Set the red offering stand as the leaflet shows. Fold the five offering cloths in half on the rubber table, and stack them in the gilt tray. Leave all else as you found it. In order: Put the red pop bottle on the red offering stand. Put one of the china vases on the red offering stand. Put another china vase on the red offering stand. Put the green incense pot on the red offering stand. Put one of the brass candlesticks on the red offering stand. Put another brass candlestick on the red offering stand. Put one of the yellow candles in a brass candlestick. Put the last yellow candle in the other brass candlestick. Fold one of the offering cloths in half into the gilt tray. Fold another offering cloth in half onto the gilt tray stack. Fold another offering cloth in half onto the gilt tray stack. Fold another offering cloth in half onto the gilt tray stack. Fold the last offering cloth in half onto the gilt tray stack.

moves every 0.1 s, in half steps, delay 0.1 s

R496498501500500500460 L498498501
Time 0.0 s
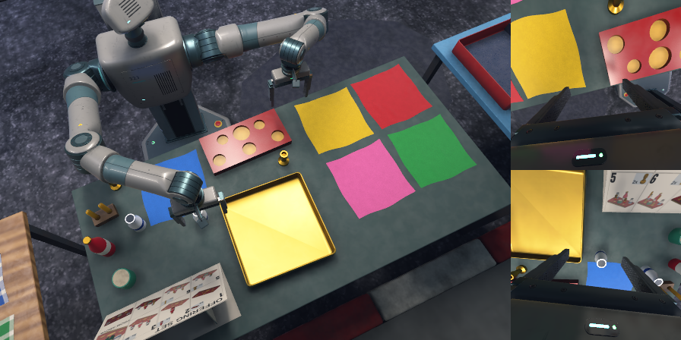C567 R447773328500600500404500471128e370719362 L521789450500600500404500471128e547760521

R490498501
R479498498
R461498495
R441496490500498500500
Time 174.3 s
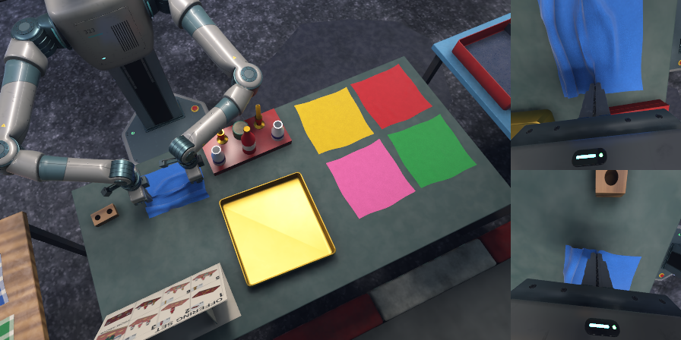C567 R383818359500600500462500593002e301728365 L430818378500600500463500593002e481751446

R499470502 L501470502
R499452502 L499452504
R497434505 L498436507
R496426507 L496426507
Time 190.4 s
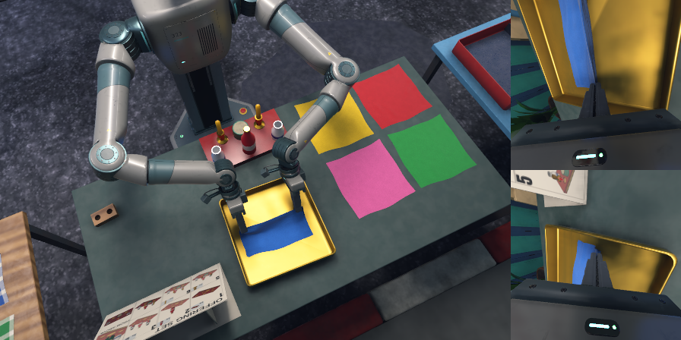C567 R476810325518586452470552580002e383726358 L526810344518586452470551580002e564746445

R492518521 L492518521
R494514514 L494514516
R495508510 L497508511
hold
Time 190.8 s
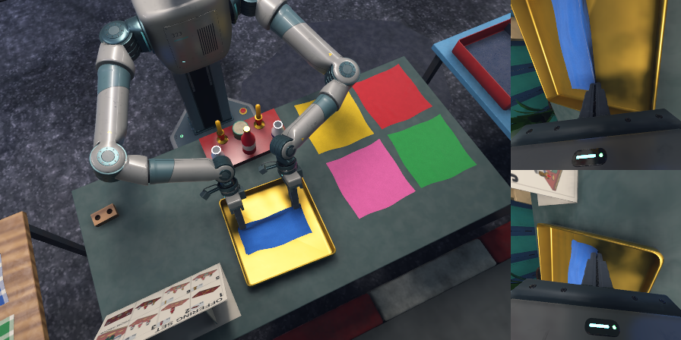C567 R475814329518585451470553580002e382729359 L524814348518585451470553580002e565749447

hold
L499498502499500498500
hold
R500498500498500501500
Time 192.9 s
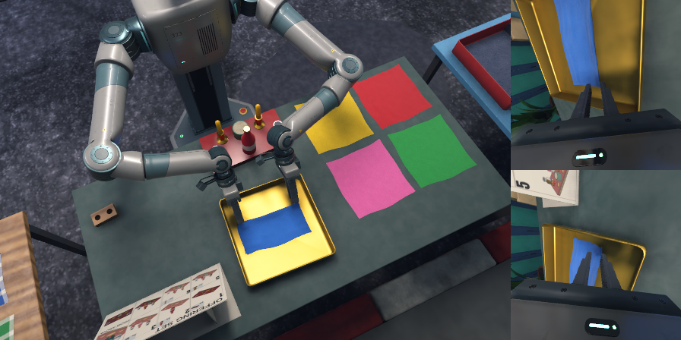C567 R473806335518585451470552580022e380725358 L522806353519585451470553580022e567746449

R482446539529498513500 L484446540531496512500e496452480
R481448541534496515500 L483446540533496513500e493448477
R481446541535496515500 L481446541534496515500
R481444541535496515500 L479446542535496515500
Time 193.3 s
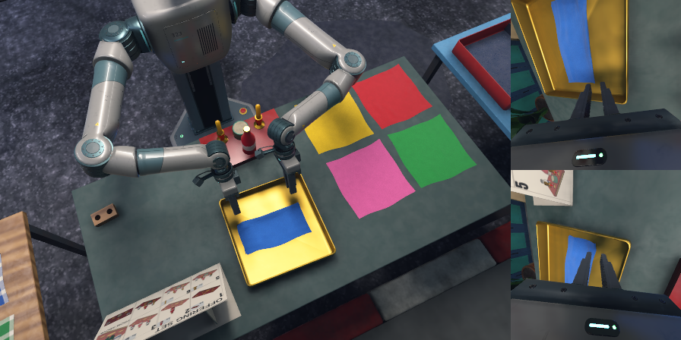C567 R470797341513593466465536587022e378717358 L520797360513593466465536586022e567739447

R481444543535496515500e505462503 L479444542535496515500
R481444541533496513500 L478442540535496515500
R484448538531496512500 L482448539531496514500
R485454534528498511500 L484454532526498511500
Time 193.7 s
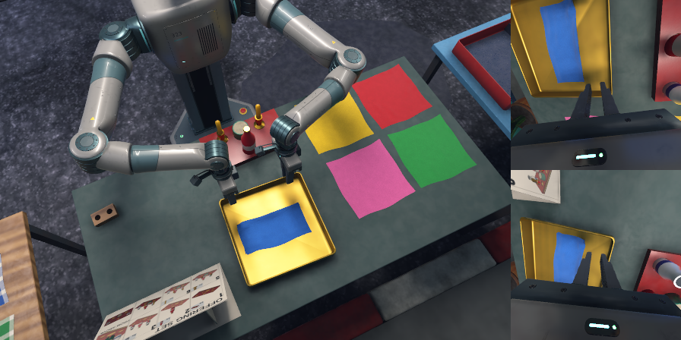C567 R467787348505599486461515591022e378710359 L516787367505599487461514591022e565731443

R489466526521498508500 L487466527521498508500
R491476519514498506500 L491474519514498506500
R495486512507498504500 L495484512509498504500
hold
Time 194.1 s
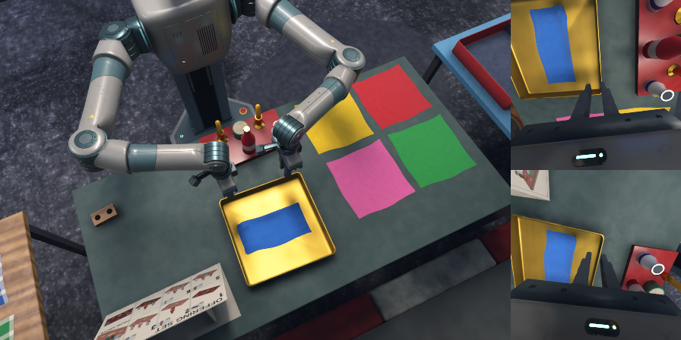C567 R465782352501600499459502591022e379708359 L514781371500600498459501591022e563728440

R499496502
hold
hold
B500502500
B500509500
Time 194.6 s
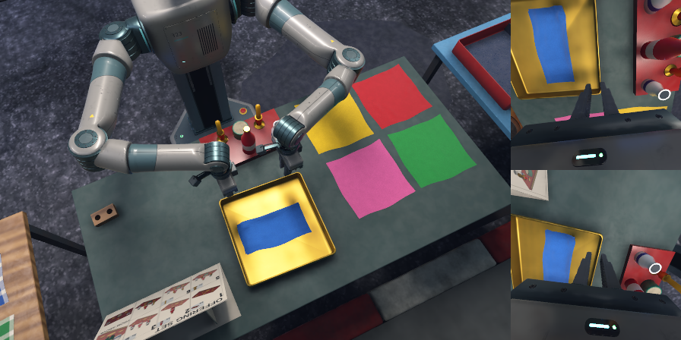C567 R465781353500600500459500591022e380707359 L514781371500600500459500591022e563727440

B500518500
B500528500
B500537500
B500546500
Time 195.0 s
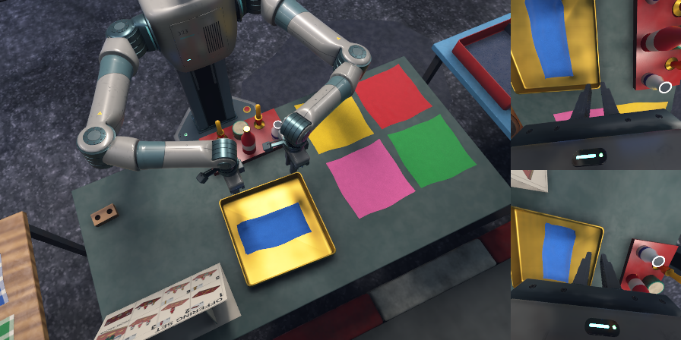C567 R470781355501600500459500591022e386707362 L519781374500600500459500591022e569727443

B500554500
B500560500
B500564500
B500567501
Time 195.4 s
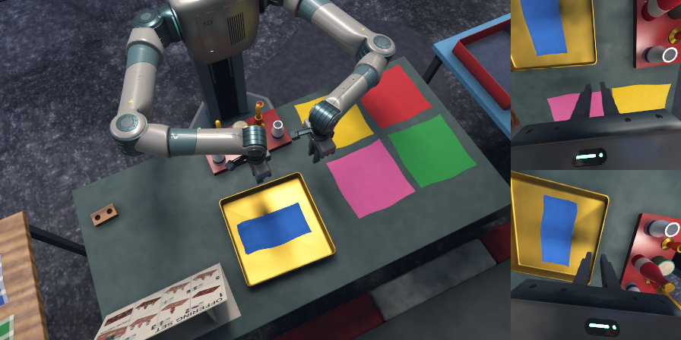C567 R490781364500600500459501591022e406707371 L540781383500600500459500591022e589727452

B500570501
B500571500
B500571500
B500569500
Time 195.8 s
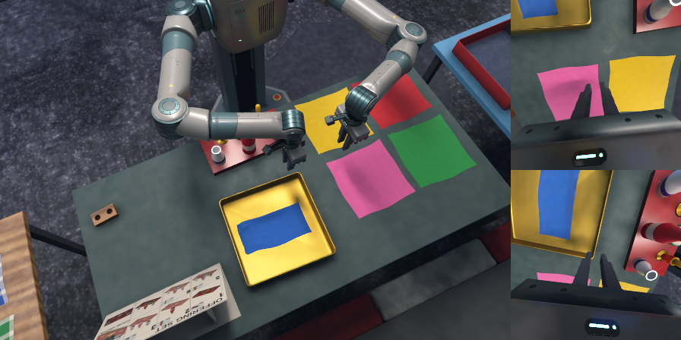C567 R521781378500600500459501591022e432707383 L570781396500600500459500591022e615727464

B500566501
B500562501
B500556500
B500549500
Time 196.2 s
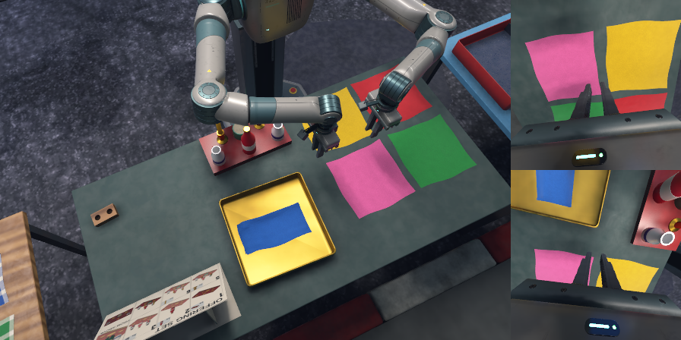C567 R546781389500600499459500591022e458707394 L595781408499600500459500591022e641727476

B500541500
B500532500
B500523500
B500513500
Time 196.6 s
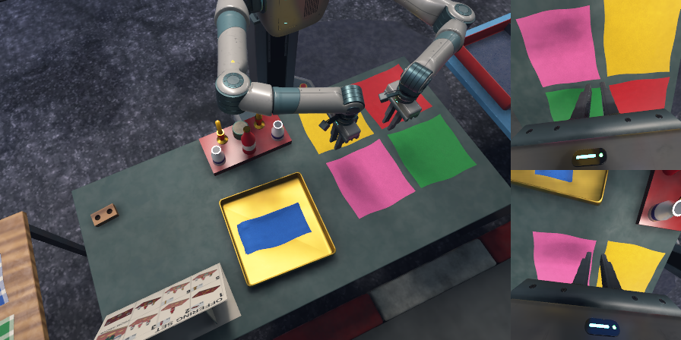C567 R560781396500600499459501591022e474707402 L609781414499600500459500591022e657727483

hold
hold
hold
hold
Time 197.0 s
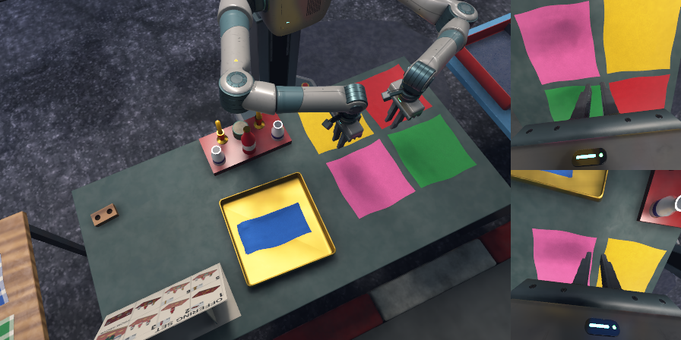C567 R562781397500600500459501591022e477707403 L611781415500600500459500591022e660727484

hold
R497502511500500500518 L497504511500500500518
R488510522 L490510522
R478520538500502500500 L480520539500502500500
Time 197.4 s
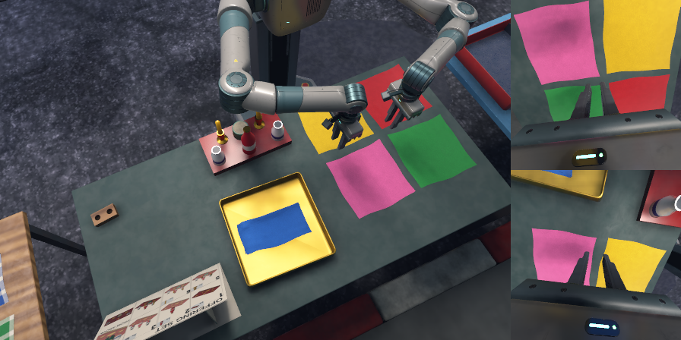C567 R562781398500600500459500591040e477707403 L611782416500600500459500591036e660728484

R471528552 L474528553
R464536569 L466536570500502500500
R459544581500502500500 L459544583500502500500
R454548586 L455548590
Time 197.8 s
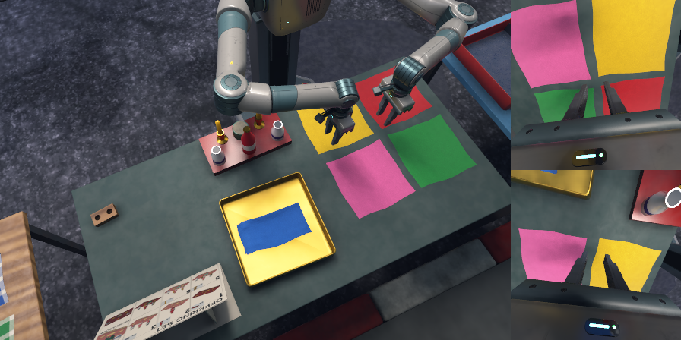C567 R557787407500600499460501592040e473709403 L607787425500600500460500592040e663731487

R453548589502504499500 L455548590500504500500
R453548589e479526500 L455548590
R452552587502504501500e485526500 L457552589502504501500
R458560579 L461562582
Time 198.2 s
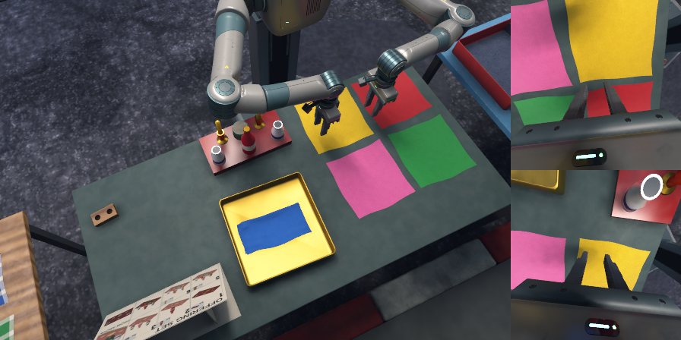C567 R549796422501600499462501592040e468714403 L599796441500600499462501592040e666738492

R464572569 L466572570502502501500
R476576547500502500500 L476576547500502500500
R485574527500504500500 L487574527
R493560512 L495562512500502500500
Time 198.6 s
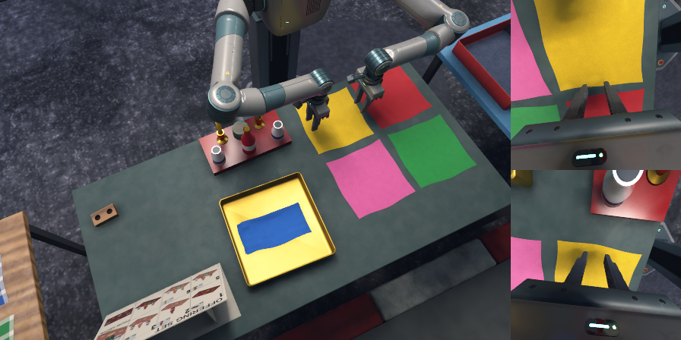C567 R543808432500600499463501593040e466721402 L594808452500600499463500593040e666747496

R497544505 L497544505
R501524502 L499524502
hold
hold
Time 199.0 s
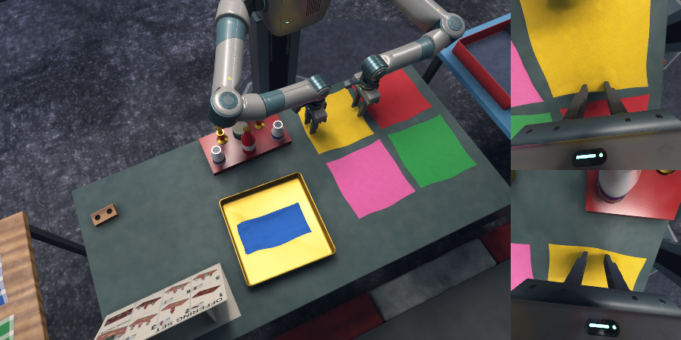C567 R543816433500600500464500593040e467727403 L593816453500600500464500593040e665752497

R499498502
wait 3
L500498500
L499498498
hold
L498498501
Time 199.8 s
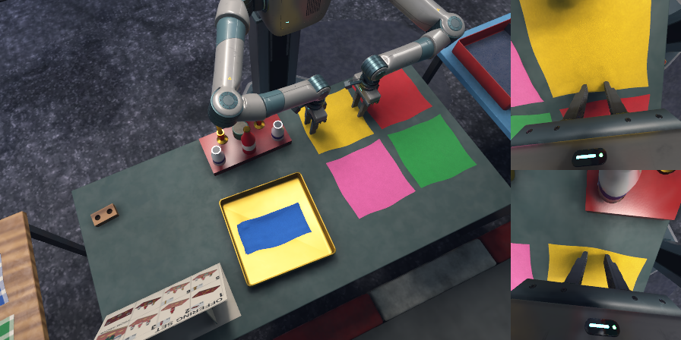C567 R543816433500600500464500593040e467728403 L594816452500600500463500593040e665752497

hold
hold
R499502502 L499500502
R498508501 L497506503
R496512501 L497510503
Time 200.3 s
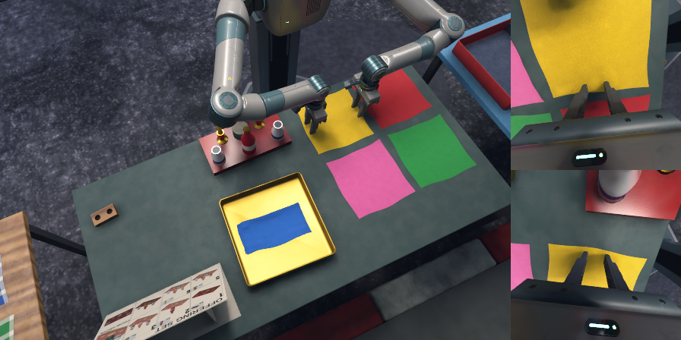C567 R543816433500600500464500593040e467728403 L593816452500600500464500593040e665752497

R498514501 L497514503
R498512501 L499512502
R498510501 L499510502
R498506501 L498506501
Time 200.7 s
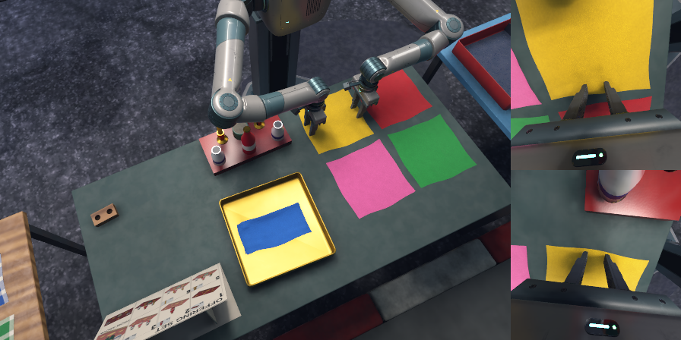C567 R543818433500600500464500593040e467729403 L593818453500600500463500593040e665754497

R498508501 L498506501
R498506501
hold
R498504501 L498504501
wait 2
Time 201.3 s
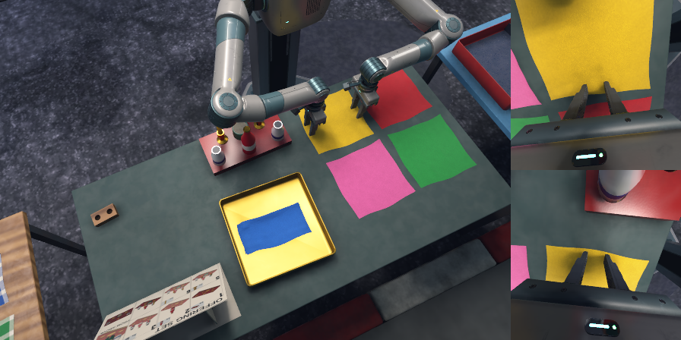C567 R543818433500600500464500593040e467730403 L593818452500600500463500593040e665754497

R499504502500500500493 L499504502500500500493
hold
R498504501500500500493 L500502500500500500493
hold
R500504500500500500493 L500504500500500500493
